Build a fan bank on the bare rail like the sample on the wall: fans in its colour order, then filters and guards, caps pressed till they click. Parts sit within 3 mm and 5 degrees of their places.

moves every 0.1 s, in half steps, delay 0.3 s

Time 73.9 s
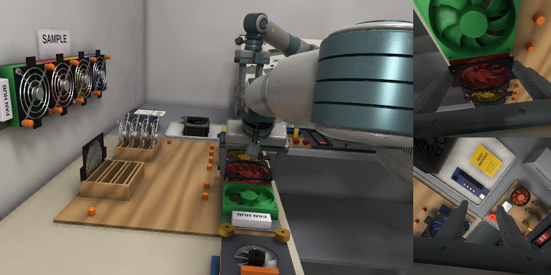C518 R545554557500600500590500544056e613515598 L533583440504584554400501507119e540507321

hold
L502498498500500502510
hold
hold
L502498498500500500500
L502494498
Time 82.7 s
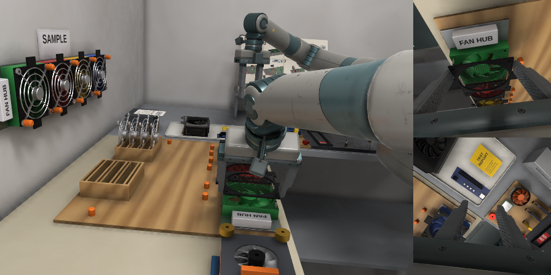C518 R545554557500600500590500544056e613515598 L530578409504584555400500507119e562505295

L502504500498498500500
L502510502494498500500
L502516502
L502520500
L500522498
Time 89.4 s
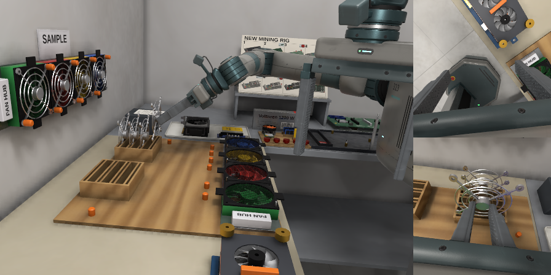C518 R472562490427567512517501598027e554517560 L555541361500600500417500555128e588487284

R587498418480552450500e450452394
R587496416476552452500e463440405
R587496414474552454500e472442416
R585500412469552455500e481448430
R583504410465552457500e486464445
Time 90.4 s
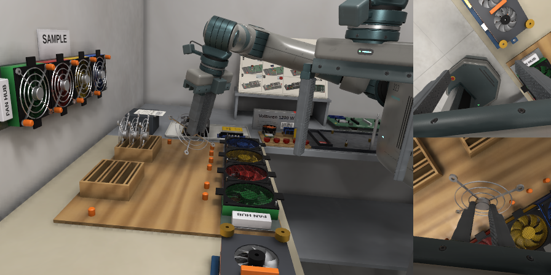C518 R502563457490599511576500565027e540502529 L555541361500600500417500555128e588488284

R574520401452552474500e496580522
R574522401450552478500
R570524401447552482500
R568524401447552486500
R564522405449552490500
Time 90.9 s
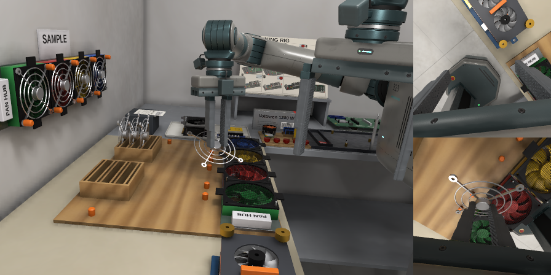C518 R516567438507598481593500536027e539513531 L555541361500600500417500555128e588487284

R559518408448550494500
R550522422456542497500
R541528441464532497500
R527528462476520498500
R516520481
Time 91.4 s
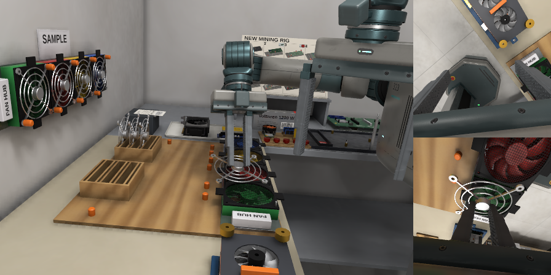C518 R527572420501586449600500502027e541528537 L555541361500600500417500555128e588487284

hold
hold
hold
hold
hold
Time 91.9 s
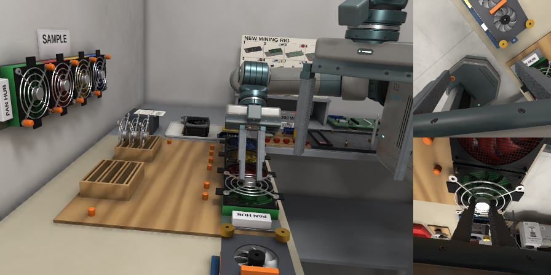C518 R531576415497580440600499493027e542535539 L555541361500600500417500555128e588487284

hold
R502498504
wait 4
R502506504502500502500
R504512504
R504520504
R504522504
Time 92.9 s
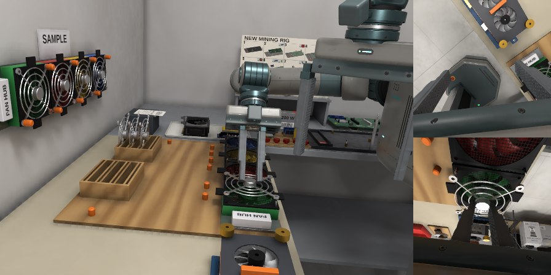C518 R531576416497580440600499494027e542535539 L555541361500600500417500555128e588487284

R502522502
R502520502
R502514502
hold
hold
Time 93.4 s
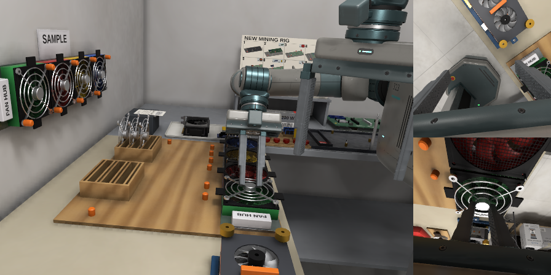C518 R531580416496581441600500494027e543538539 L555541361500600500417500555128e588487284

hold
R502502502500500500519
hold
hold
hold
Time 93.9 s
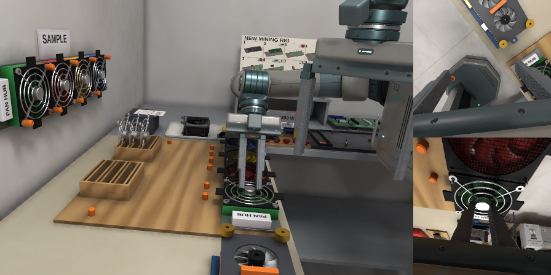C518 R531581416496581441600500493028e543538539 L555541361500600500417500555128e588487284

R500486504502498500500
R500462506504498500500
R488446519512490501500
R477442542524478502500
R461452567536464501500
R451462586544456503500
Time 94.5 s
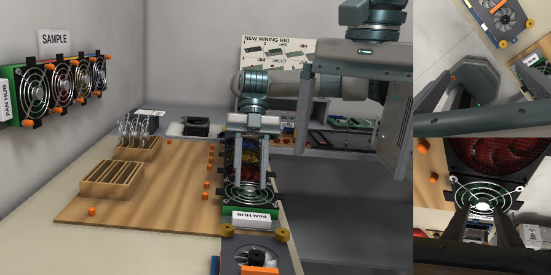C518 R531579417497581442600500494046e542535539 L555541361500600500417500555128e588487284

R444470596548450506500
R442474600551448510500
R438474601551448512500
R434474601551448516500
R432474601551448520500e496432470
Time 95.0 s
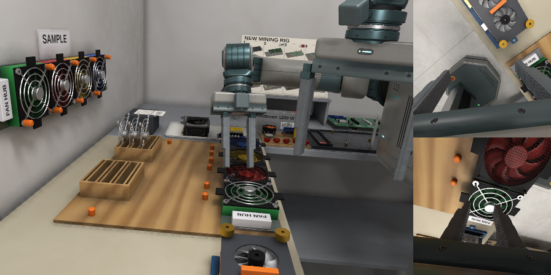C518 R522571430506593463598501519046e540521535 L555541361500600500417500555128e588487284

R430478603548448526500e500434476
R426482601548448530500
R426488601546448532500
R424496598544448533500
R422504596539448537500
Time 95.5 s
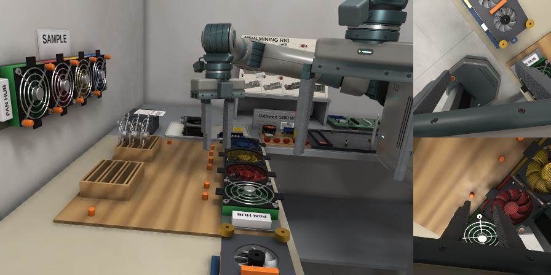C518 R509567449502600497586500551046e539508530 L555541361500600500417500555128e588487284

R420512594537448539500
R421520592533448543500
R419524590531448545500
R419526588528448546500
R419526586524448548500
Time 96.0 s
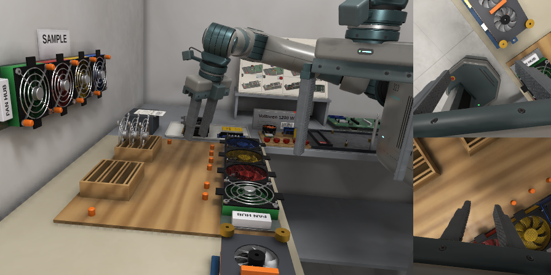C518 R493568469472594521561500579046e541504534 L555541361500600500417500555128e588487284

R421526582520448550500
R424526578516448549500
R428524573514450549500
R439520563511456545500
R452514550507464537500
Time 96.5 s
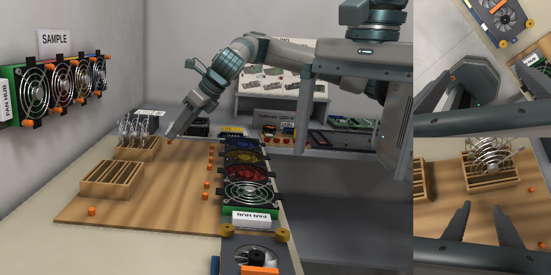C518 R477573485438576519530500595046e549509550 L555541361500600500417500555128e588488284

R469508534504474524500
R484504519
hold
R500498504500498504500
R500498502
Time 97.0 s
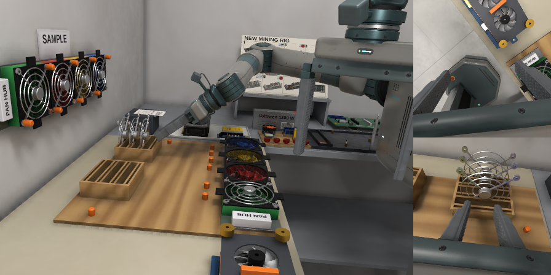C518 R467577494420560506507500600046e558517564 L555541361500600500417500555128e588488284

hold
hold
hold
hold
hold
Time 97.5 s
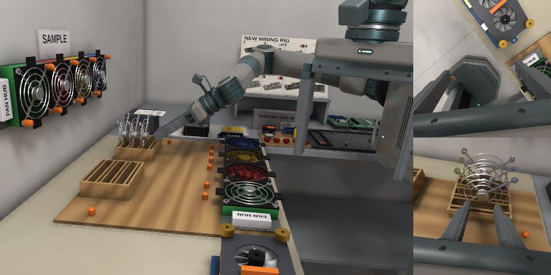C518 R467577494419559505506500600046e558517565 L555541361500600500417500555128e588488284

R502498498
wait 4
R484504501
R468510501
R458516503
R459516505
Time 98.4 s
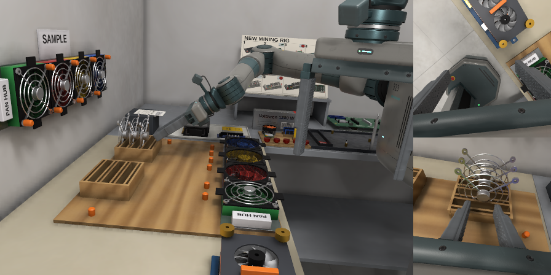C518 R466577494419559505506500600046e558517565 L555541361500600500417500555128e588488284

R472510504
hold
hold
hold
hold
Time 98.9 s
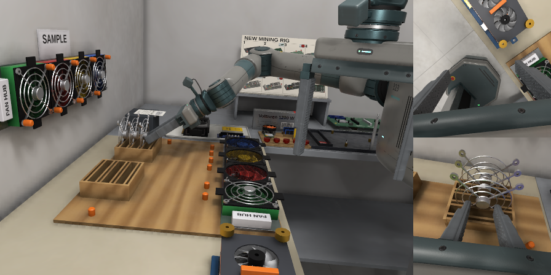C518 R460580494419559505506500600046e556519562 L555541361500600500417500555128e588488284

R502500502500500500460
R502500502500500500460
R502498502500500500472
hold
R502490500
R502474500
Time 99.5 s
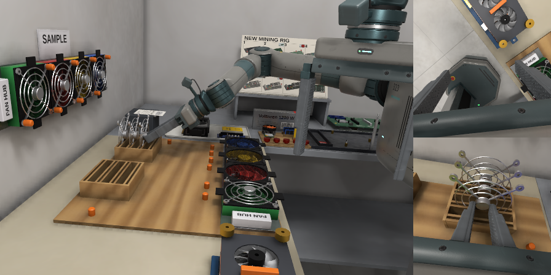C518 R460580494419559505506500600027e556519562 L555541361500600500417500555128e588488284

R502450500e500466496
R502428500
R504414498498502498500
R510414497498504494500
R525428492497514486500
R546452481496526476500
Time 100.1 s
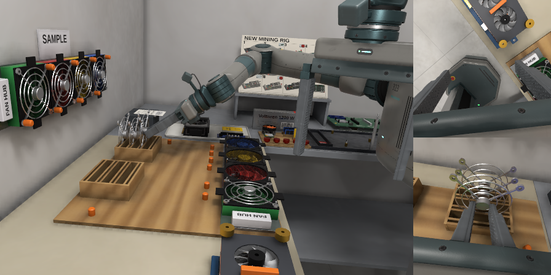C518 R459573494419559505506500600027e557513562 L555541361500600500417500555128e588488284

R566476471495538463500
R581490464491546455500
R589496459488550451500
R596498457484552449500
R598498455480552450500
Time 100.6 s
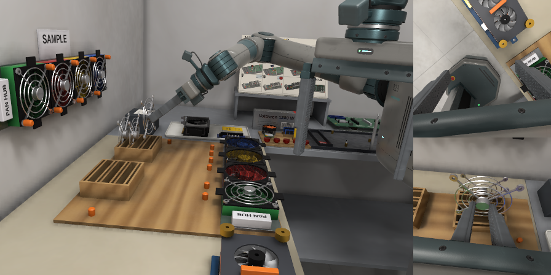C518 R466562492429569514520501598027e553503555 L555541361500600500417500555128e588488284

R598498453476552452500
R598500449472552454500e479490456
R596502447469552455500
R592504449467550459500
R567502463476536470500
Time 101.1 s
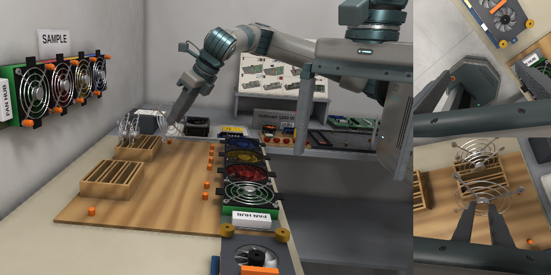C518 R483562483461589523552501586000e547498543 L555541361500600500417500555128e588488284

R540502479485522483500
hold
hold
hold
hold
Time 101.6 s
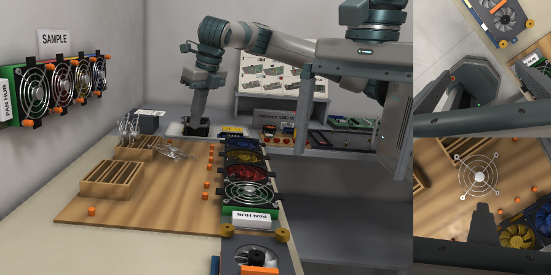C518 R497563475486598514572500569000e546499541 L555541361500600500417500555128e588488284

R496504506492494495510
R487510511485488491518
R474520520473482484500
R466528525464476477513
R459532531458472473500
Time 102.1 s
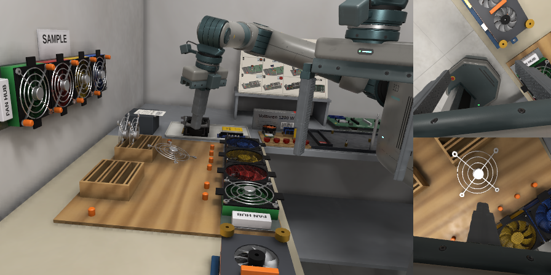C518 R496563475488599511571500570018e546500542 L555541361500600500417500555128e588488284

R457534533456468469510
R459532533456470467500
R463530531460472467505
R470526526470478474500
R478520520477484480500
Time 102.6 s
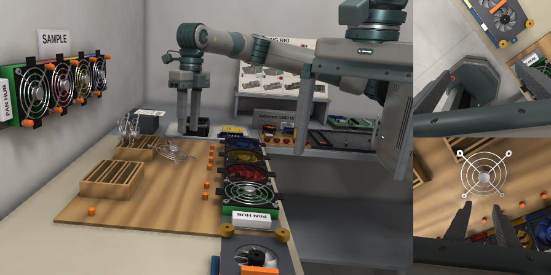C518 R489569481507599485558508581041e546512548 L555541361500600500417500555128e588488284

R487510513487490489500
R495504508
R500500504498498498500
hold
hold
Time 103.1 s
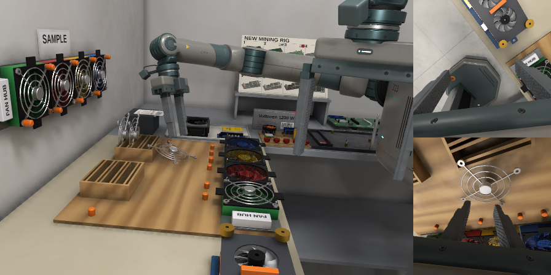C518 R484573484523593472551513585046e544519543 L555541361500600500417500555128e588488284

hold
R498526500498498496500
R494550500497498492500
R492568499
R492566501498498494500
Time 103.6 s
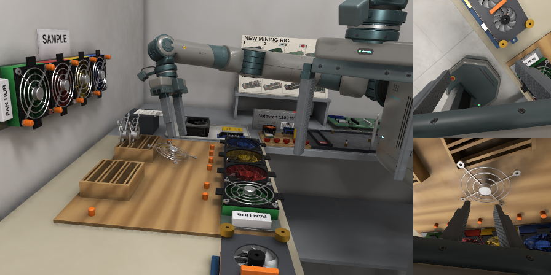C518 R484573484524593472551513585046e543519543 L555541361500600500417500555128e588488284

R494544502
R498524502500500498460
R500508500500500500460
R502502502500500500471
hold
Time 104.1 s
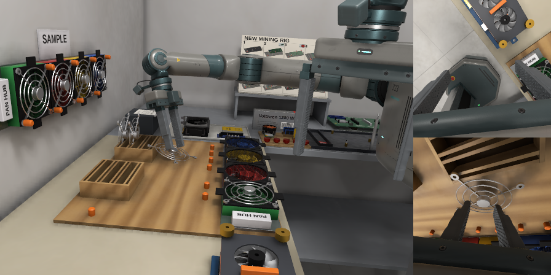C518 R482584484528592471550512586044e541525539 L555541361500600500417500555128e588488284

R502498502
R502476502
R504450500500502500500
R510420495500506500500
R523408488500512498500
R544426471500526494500
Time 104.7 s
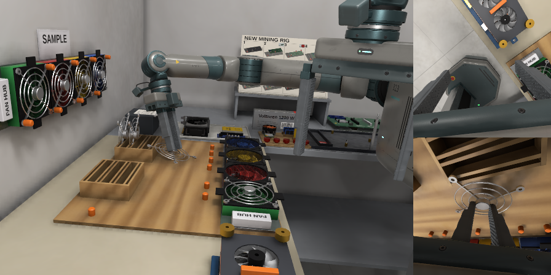C518 R482583484528591471550512586027e541524539 L555541361500600500417500555128e588488284

R568456455499538490500e526484550
R589482439497552488500
R604496430493560485500
R612500423491566485500
R617502421489568483500
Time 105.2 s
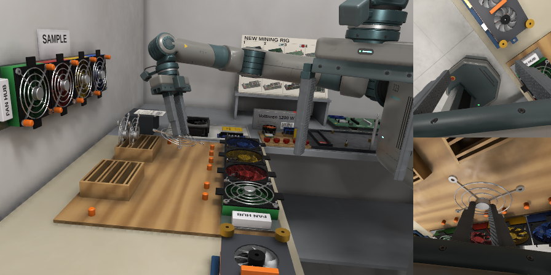C518 R490571478526591467565509576027e545519546 L555541361500600500417500555128e588488284

R617502419489568483500
R615502419487568485500e544504558
R613502419487566487500
R611502420487566489500
R606502426485562489500
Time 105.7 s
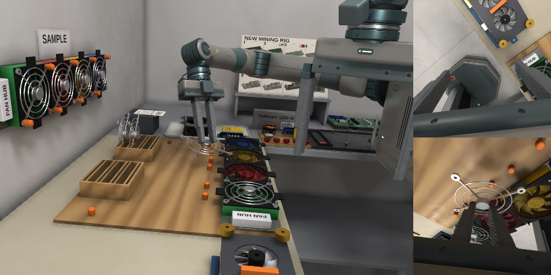C518 R511571463516587453591505541026e554521560 L555541361500600500417500555128e588488284

R597504433487558491500
R576516448487544493500
R555526462490530495500
R532524478
R515516489496508498500
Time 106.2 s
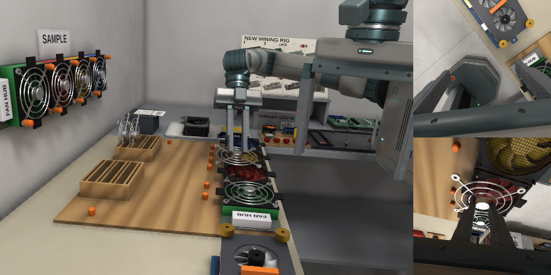C518 R529573449499583444600502501026e560519567 L555541361500600500417500555128e588489284

R506506496
hold
hold
hold
R502498502500496502500
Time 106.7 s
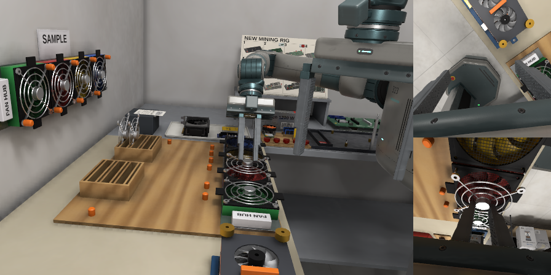C518 R533576447497581441600500494026e560521567 L555541361500600500417500555128e588488284

R502498502498490502500
R502496502498488502500
R502496502496488500500
hold
hold
hold
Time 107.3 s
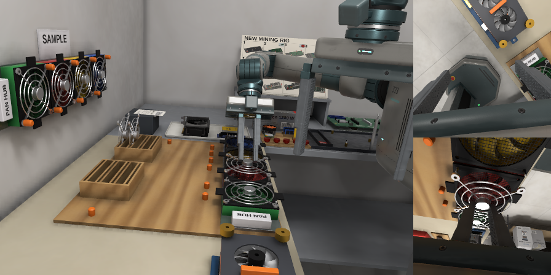C518 R533576447499580440600500499026e560522568 L555541361500600500417500555128e588489284

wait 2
R502506500
R502512500498498502500
R502518500
R502520500
R502520500
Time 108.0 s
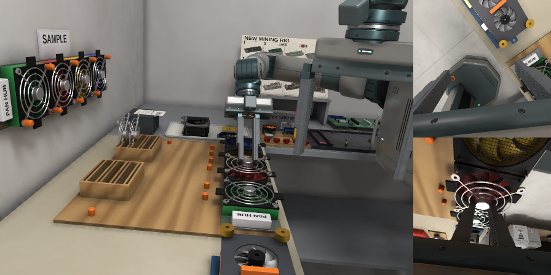C518 R533576447500580440600500501026e561523568 L555541361500600500417500555128e588489284

R502520502
R502514502
R502508502
Re500496500
hold
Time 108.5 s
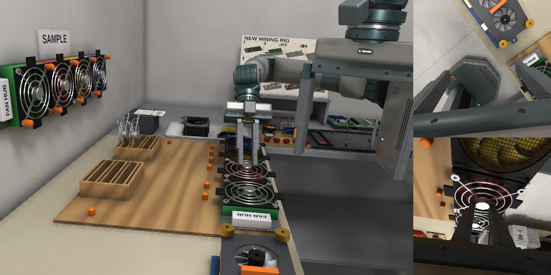C518 R533580447501579439600500501026e561526568 L555541361500600500417500555128e588489284

hold
hold
R502500500500500500520
hold
hold
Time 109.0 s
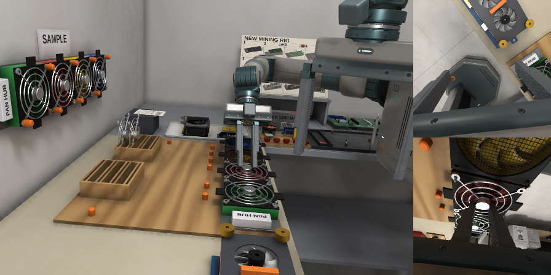C518 R533581447501579439600500501026e561526568 L555541361500600500417500555128e588488284

hold
R502494500
R500474504502498500500
R493450508506494500500
R474440524520482502500
R455448541534468503500
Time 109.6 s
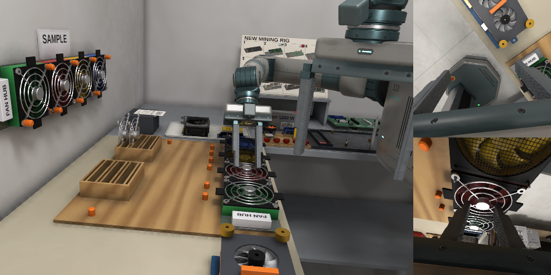C518 R533581447501579439600500501046e561525568 L555541361500600500417500555128e588488284

R440458555546456508500
R429468563553450510500
R422472568555448514500
R418472570557446518500e453422412
R414472572556446522500
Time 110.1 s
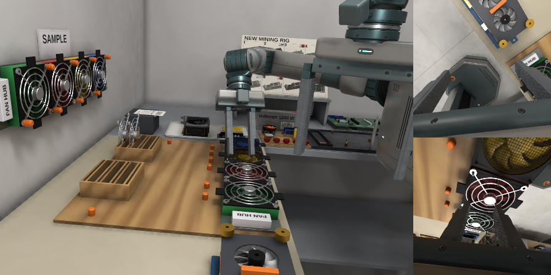C518 R525571454508590457598501521046e554515560 L555541361500600500417500555128e588488284

R412474571554446526500
R408478571552446532500
R406484571549446536500
R404492571547446540500
R402500569545446542500
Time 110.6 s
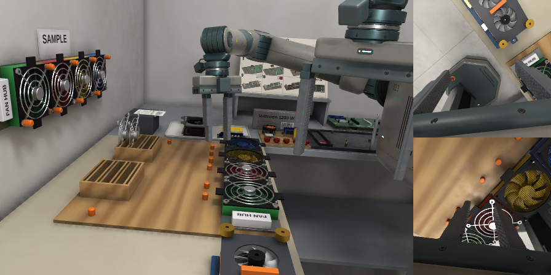C518 R508567467504600494584500554046e547502546 L555541361500600500417500555128e588488284

R401512564541448545500
R399518562538446547500
R399526558534446551500e510506523
R399528556530446552500e515518537
R402530553526446554500
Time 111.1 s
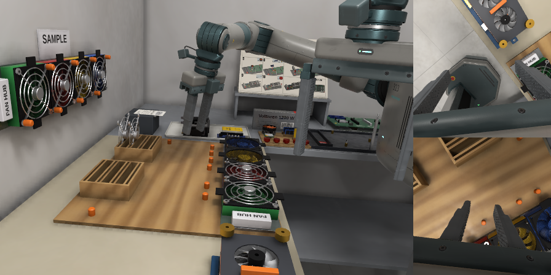C518 R490568479475595518560500580046e546498542 L555541361500600500417500555128e588488284

R402530551522446556500
R404528547518446556500
R410526543514450553500
R427522536509456545500
R446516526505466537500
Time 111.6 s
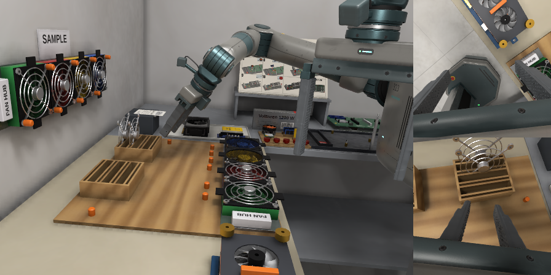C518 R472573489441578520532500595046e550503551 L555541361500600500417500555128e588488284

R469510516502478524500
hold
R496500504
hold
hold
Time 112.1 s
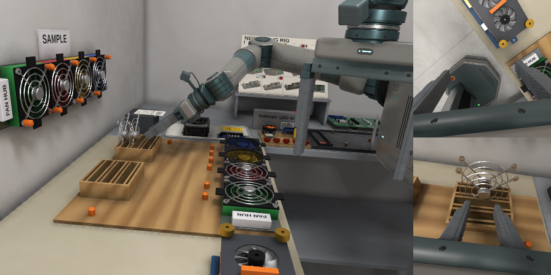C518 R459577494420560506508500600046e555512560 L555541361500600500417500555128e588488284

hold
hold
R484504503
R468510503
R456516503
R458516503
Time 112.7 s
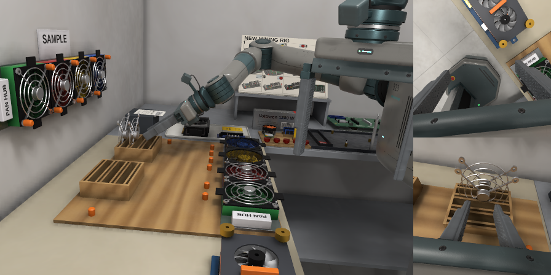C518 R459577495419559505506500600046e555513561 L555541361500600500417500555128e588488284

R472510502
R486504503
hold
hold
hold
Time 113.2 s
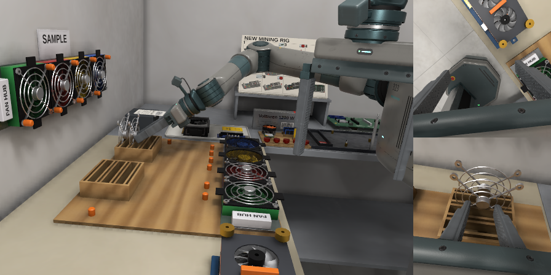C518 R452580495419559506507500600046e553515558 L555541361500600500417500555128e588488284

R502498500500500500460
R502498500500500500460
R502498500500500500471
hold
R502496500
R502482500
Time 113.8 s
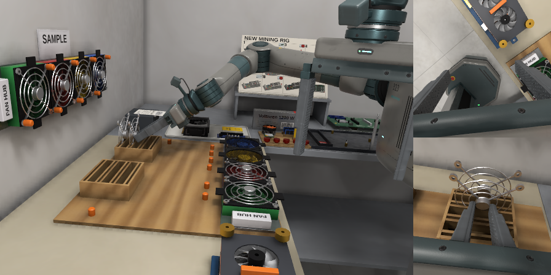C518 R451580495419559505507500600027e553515558 L555541361500600500417500555128e588488284

R502462500
R502438502e506460500
R502420502
R508414501498502498500
R518418501499508492500
R538440501498520480500
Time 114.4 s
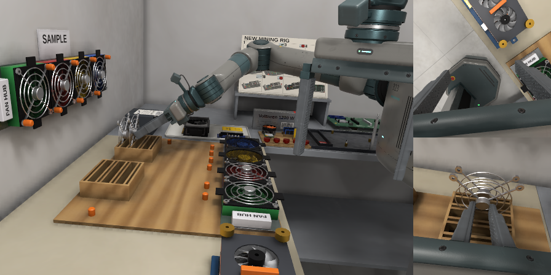C518 R451574495419559505506500600027e554510558 L555541361500600500417500555128e588488284

R562464499497532468500
R583484496491542459500
R597494494488548453500
R605498492484550451500
R609498490482552448500e485464459
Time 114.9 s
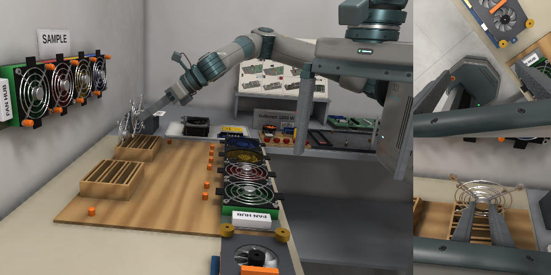C518 R458562495429569514519501598027e554499555 L555541361500600500417500555128e588488284

R611498489478552450500
R611498487476554452500
R610502484472554454500
R608504482467554455500
R608508480465552457500
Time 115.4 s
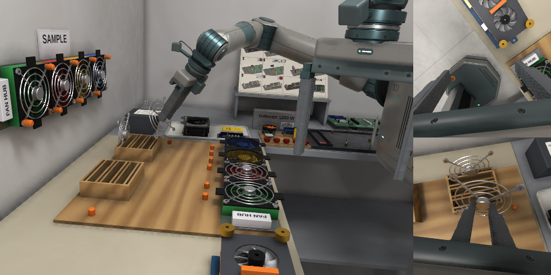C518 R476562493457588522548501588027e552493549 L555541361500600500417500555128e588488284

R606510480461552461500
R604512478459552465500
R604514478456554467500e530534558
R602518474454554468500e537540567
R600522474452554472500e546546576
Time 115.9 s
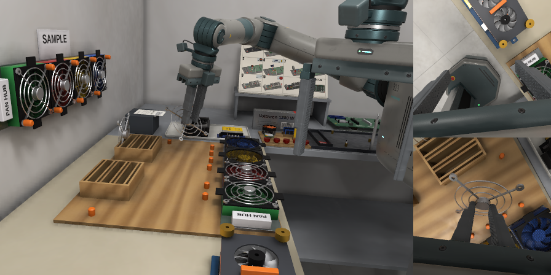C518 R496563489489599511575501566027e553495552 L555541361500600500417500555128e588488284

R597522471450552476500e559550587
R594524473449552480500e569558592
R592522473447552484500
R590522473447554488500
R584520472448552492500
